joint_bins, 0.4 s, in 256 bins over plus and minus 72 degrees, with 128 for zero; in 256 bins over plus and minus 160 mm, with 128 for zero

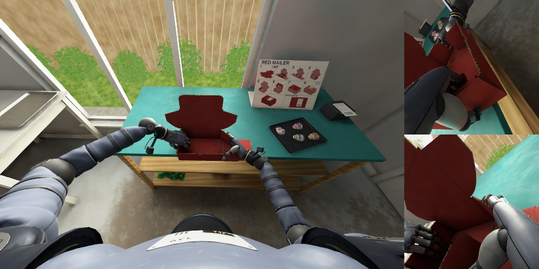R joints 3 15 -9 77 111 -47 -16, 509 -92 848, 0 100 -10, 100 0 2, 96, tips 15 -36 106, 21 131 106, 4 130 108, -13 131 104, -28 118 90. L joints 46 41 -67 89 -90 52 118, 499 113 830, 12 -7 -99, 2 100 -7, 22, tips 16 -32 123, 21 -70 125, 4 -70 125, -12 -69 122, -28 -67 109. Torso joints 745. Base. Head 0 53. Camera 118 0 1449, 61 0 -79, 0 -100 0

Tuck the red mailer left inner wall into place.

128 128 128 128 128 128 128 255 128 128 128 128 127 128 128 128 128 128 128 128 128 128 128 122 130 135 124 144 127 110 7 128 124 126 127 132 127 128 131 127 128 130 127 128 130 128 128 128 128 128 128 128
